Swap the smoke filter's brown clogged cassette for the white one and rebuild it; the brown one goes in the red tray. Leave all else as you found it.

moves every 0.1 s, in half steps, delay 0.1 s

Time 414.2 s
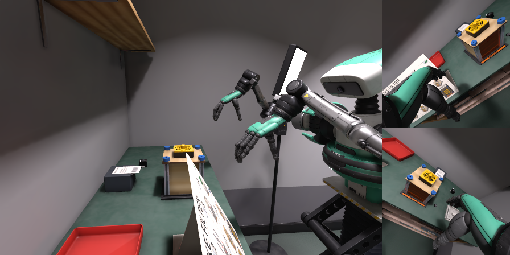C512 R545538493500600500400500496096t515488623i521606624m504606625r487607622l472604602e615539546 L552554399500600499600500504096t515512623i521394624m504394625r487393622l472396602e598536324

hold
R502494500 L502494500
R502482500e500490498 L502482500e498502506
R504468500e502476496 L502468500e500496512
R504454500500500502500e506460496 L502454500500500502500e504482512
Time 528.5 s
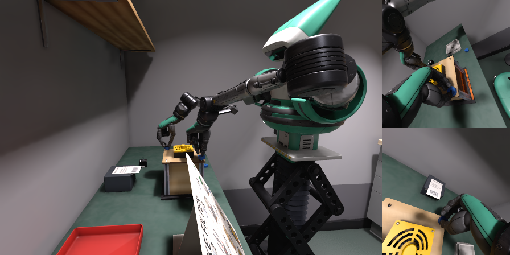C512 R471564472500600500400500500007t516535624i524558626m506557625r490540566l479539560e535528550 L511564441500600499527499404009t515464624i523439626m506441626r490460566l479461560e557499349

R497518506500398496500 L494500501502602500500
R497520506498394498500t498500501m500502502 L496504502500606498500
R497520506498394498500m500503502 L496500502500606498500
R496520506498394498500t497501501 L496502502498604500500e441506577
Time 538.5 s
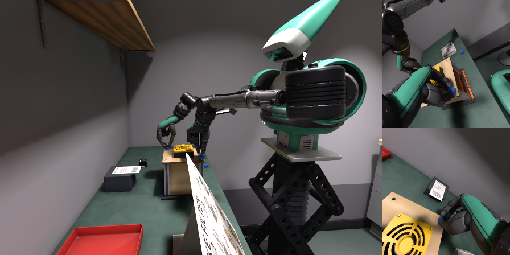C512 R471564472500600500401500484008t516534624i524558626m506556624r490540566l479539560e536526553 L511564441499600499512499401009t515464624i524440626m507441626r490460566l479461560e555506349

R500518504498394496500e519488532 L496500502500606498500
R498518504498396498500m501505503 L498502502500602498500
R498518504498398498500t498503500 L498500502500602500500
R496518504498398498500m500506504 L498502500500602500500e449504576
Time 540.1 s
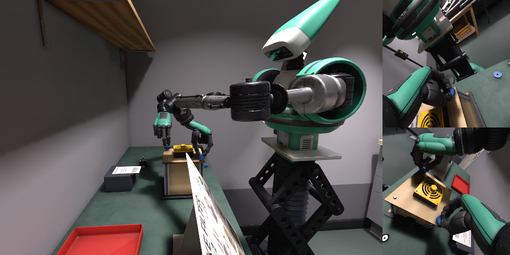C512 R471562473500600502482502402008t515536624i523558625m506560626r490540566l479539560e535523552 L511565442500600500410500457008t515465624i523442625m506443624r490460566l479461560e540510369

R498500498500606502500e526516530 L496516496500390500500t501499500m500497502
R498498498500608504500e516536503 L496516496500390500500i501499501m500497503
R496500500500608504500 L496516496500390500500t501499500
R494496497500606504500 L494518496500394500500
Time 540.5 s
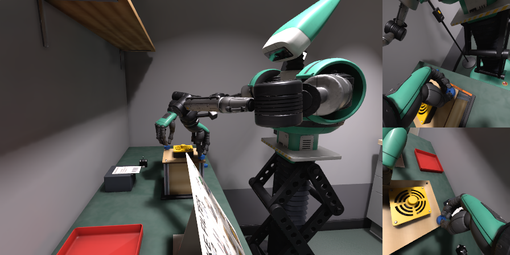C512 R472562473501600500413501450007t515536624i523558625m506558625r490540566l479539560e538527555 L511565442499600500475500403007t515465624i524443625m506443624r490460566l479461560e551508353

R494500499502602502500 L496518496500398500500t501499500m500496503
R496502498502594502500 L496518496498404498500
R496502498502588500500 L496518496500410498500i500498500m500495503
R496508500502572500500 L498510496500428498500t501498500i500497501m500494504e515506487
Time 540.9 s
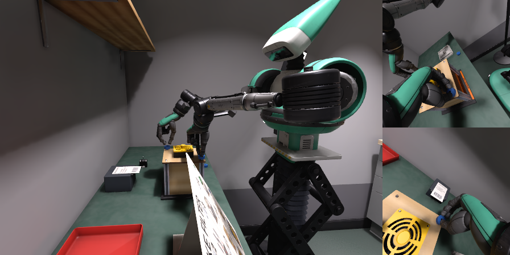C512 R472562472500600499400500508007t515536624i523558625m506558625r490540566l479539560e533530545 L511565442500600499535500406007t515465625i524443625m506444624r490460566l479461560e558504347

R496522500504538498500 L498496496500460500500i500497501e508518495
R498528500504496498500 L498488498500502500500m500494504
R500518500502452498500 L498490500500546500500m500495502
R502518504500422498500t501500500e525490560 L498494502500576500500t499501500i500501499m500502498
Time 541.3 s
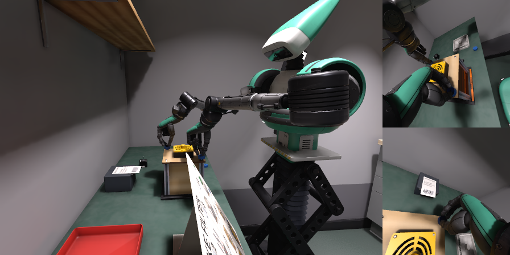C512 R471564472500600500403500525008t514535624i523558625m506557625r490540566l479539560e533531543 L511564441500600500550500414009t516463624i524440626m506438628r490460566l479461560e559506346

R499518506500406498500m500501501e530486567 L498498504500592500500m500504497
R497518506500398496500m500502501e531488559 L496500504500600500500
R497520506500394496500e526490544 L494500501500604500500
R497520506498394498500 L496500502500606498500
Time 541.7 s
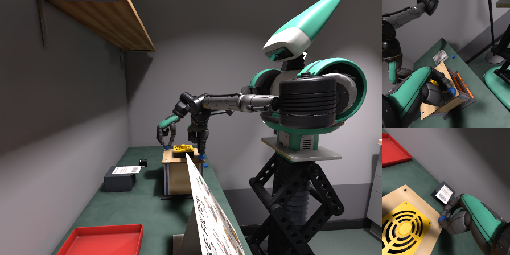C512 R472564472500600501409501459007t516535624i523558625m506557624r490540566l479539560e538528554 L511563441499600500486499401008t515464624i524441625m506441626r490460566l479461560e552510353

R496520506498394498500m501503502 L498500502500606498500
R496520506498394498500m501504502 L496502502498606500500
R494520503496392498500 L496502502498606500500e447490584
R494520503496388496500t497501500 L496502500498610500500
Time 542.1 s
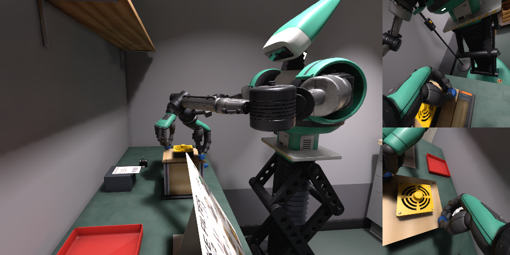C512 R472563472500600502461501408008t517534624i523558625m507556624r490540566l479539560e536527552 L511563441499600501422500438008t515464624i524441625m506441625r490460566l479461560e541511368

R494520503496384496500t496501500m500505502 L494500499498614500500e458480587
R494520501496382498500t494501500 L494502499496616500500e467464583
R494514499496396498500 L494502499496602502500e476446570
R494500497498438498500t493500501m500504503e473472438 L494500497496562500500
